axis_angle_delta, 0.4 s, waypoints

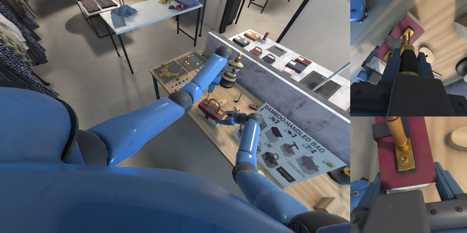R 613 -146 944, 31 62 -72, 89 -45 0, 83. L 675 -20 1129, 0 1 -100, 100 6 0, 30. Base. Head 18 60. Camera 92 21 1719, 48 15 -87, 31 -95 0

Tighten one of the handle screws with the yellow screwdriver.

right position: 0.0 0.0 0.0; gripper: 7.8
left position: 0.2 0.0 -0.5; rotation: 0.00 0.00 -1.00 51.6; gripper: 0.0
base: 0.0 0.0 0.0
head: -0.1 0.0
